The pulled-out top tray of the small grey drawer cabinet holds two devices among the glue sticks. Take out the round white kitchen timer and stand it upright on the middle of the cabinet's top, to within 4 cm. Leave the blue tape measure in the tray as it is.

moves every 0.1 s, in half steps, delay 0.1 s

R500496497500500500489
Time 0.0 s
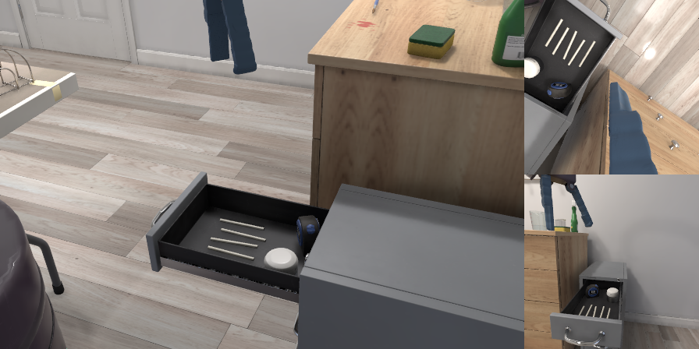C534 R478594489500600501460499592116e458496437

R505506487500506500500
R515520475499514499478
R523530466497520497500
R527534461499526496489
R529538457499532496500
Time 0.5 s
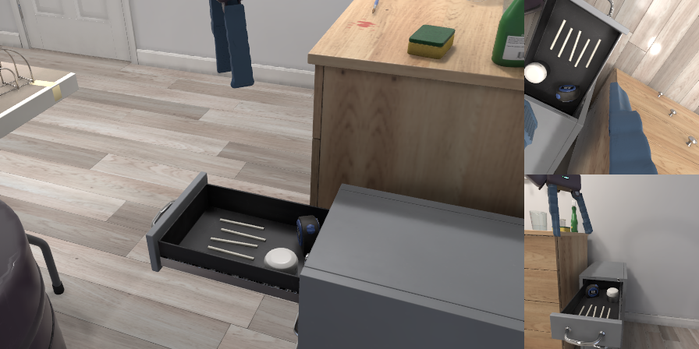C534 R482599484501600499471501596091e459496436

R528534460497534494488
R526532463497536494500
R523528466497536494500
R524526467497534494500
R523530466496534496500
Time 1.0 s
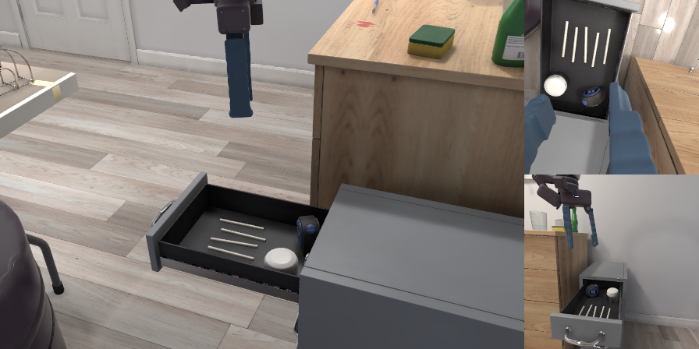C534 R489610474505600496503504600072e463499433

R520530465496534496500
R520528468497536494500
R521526470497536494500
R521524473499534496500
R518526472499534496500
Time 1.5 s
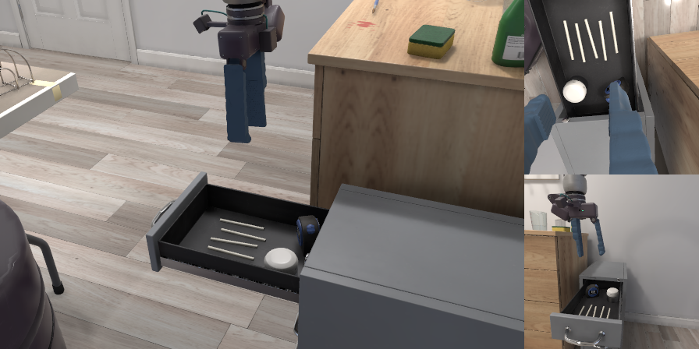C534 R495619466506599491536506593072e467504432

R517528471497534494500
R518528470496534496500
R520528468496534496500
R518526470497534494500
R517526471497534494500
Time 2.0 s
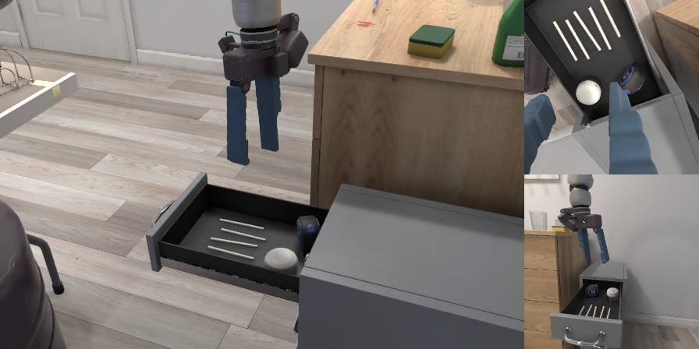C534 R500627458506599487565506576072e471509431

R517528471497534494500
R518530470497536494500
R518530470499536496500
R518530470499534496500
R520534468496534496500
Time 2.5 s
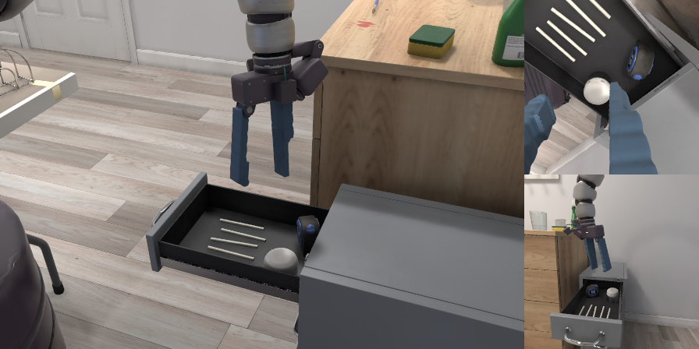C534 R505636451505598482587505550072e477516430

R520536468497534494500
R521538467497534494500
R521540467499534496500
R520546468499532496500
R515548469499528496500
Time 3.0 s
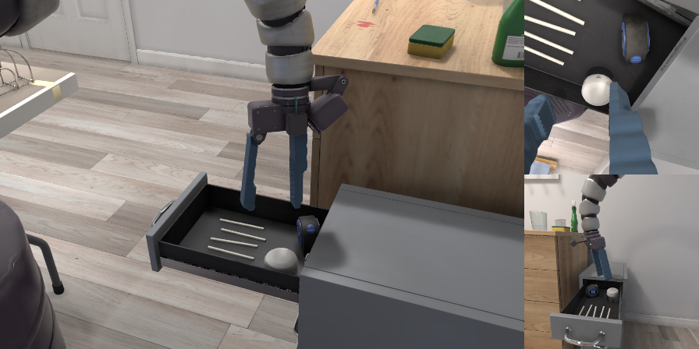C534 R511648442502598478598503519072e484526429

R512540478499522496500
R509532483499516496500
R502520490500508497500
R499508496
R499498499501500499500
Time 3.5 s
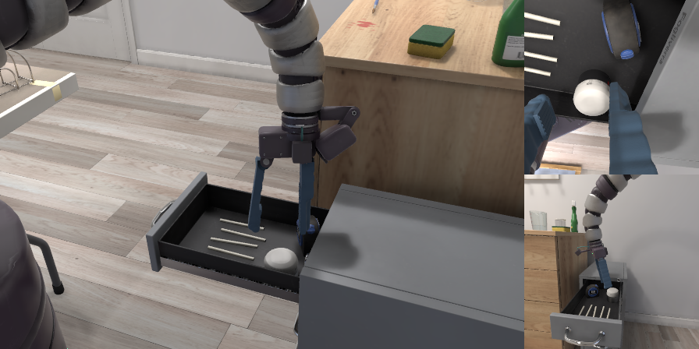C534 R513657438500597476600501503072e488535428

hold
hold
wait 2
R499494496
hold
R499496499
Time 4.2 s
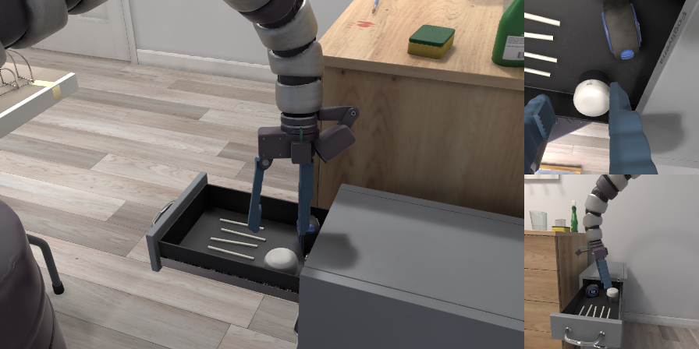C534 R513657438501597477600500503072e488535427

hold
hold
R501512499
R501530499
R500544494
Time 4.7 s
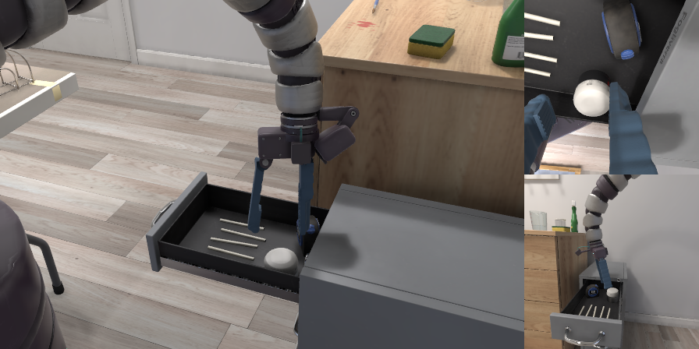C534 R513658438500597477600500503072e488536428

R500544492
R499540484
R498538480
R497530479
R498522483
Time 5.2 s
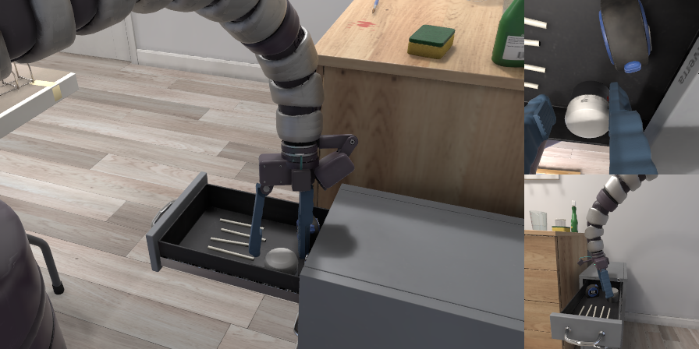C534 R513671435500597476600501503072e490547428

R498514486
R499506487
R500500492
hold
hold
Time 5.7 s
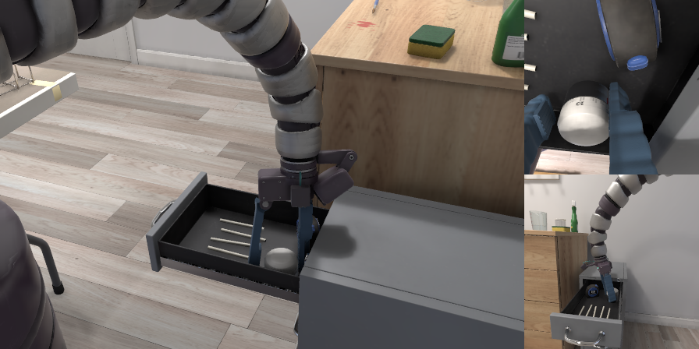C534 R513675432501597477600500503072e490549426

hold
R496496498501500499490
R493496498501500499460
R494496500500500500460
R497498500500500500460
R500498500500500500490
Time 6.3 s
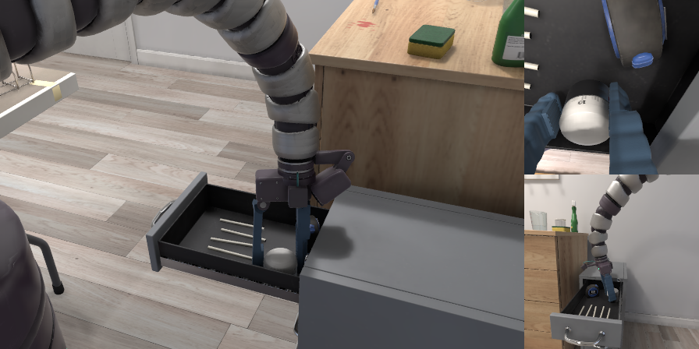C534 R512675431501597477600500503061e490549426

R499494499500500500490
R493482504500500500490
R487464509
R485440516
R489422518500498503500
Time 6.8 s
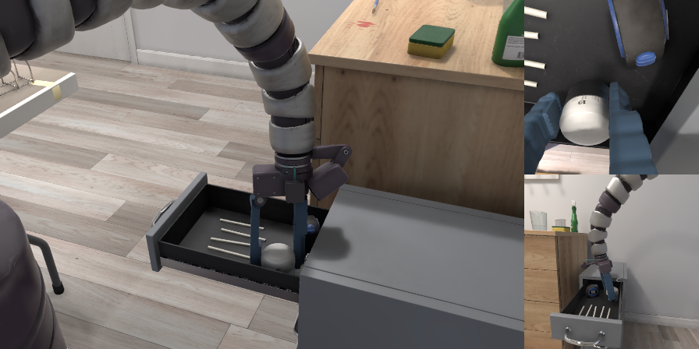C534 R511672433502597477600499503060e488545427

R504416519500488503500
R515418516497476503500
R524430514497470503500
R529442514499466501500
R529458508500464500500
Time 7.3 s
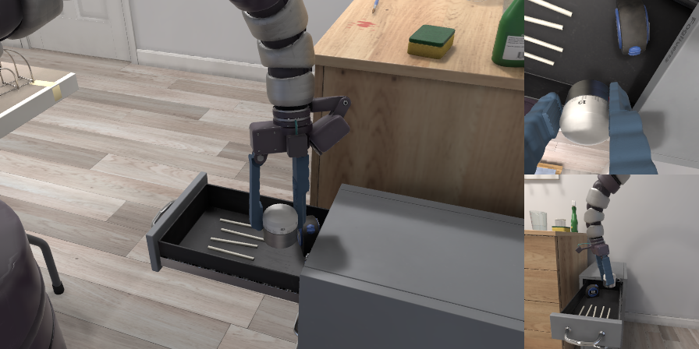C534 R513652438504597478598500519060e486529427

R530466505499464499500
R532472503500464500500
R534478501500466500500
R534484499500466500500
R531488498500464500500
